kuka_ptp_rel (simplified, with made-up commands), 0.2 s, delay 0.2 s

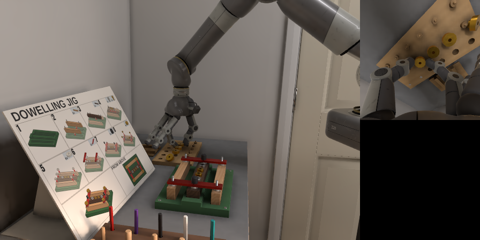R joints 30 46 -16 90 1 54 -88, 517 -401 904, 0 0 -100, 93 37 0, 24, tips 0 -25 176, 30 124 158, 0 23 178, -30 122 159. Torso joints 799. Base. Camera 743 673 1243, -20 -95 -23, -98 20 2

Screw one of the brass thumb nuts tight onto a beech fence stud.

PTP_REL {A1 -0.22, A2 -1.02, A3 -0.19, A4 0.20, A5 -0.57, A6 0.94, A7 -0.04}
GRIP(9.1)
SET_index({index_x 0.0, index_y -4.4, index_z 2.8})
SET_ring({ring_x 0.0, ring_y -1.8, ring_z 0.7})
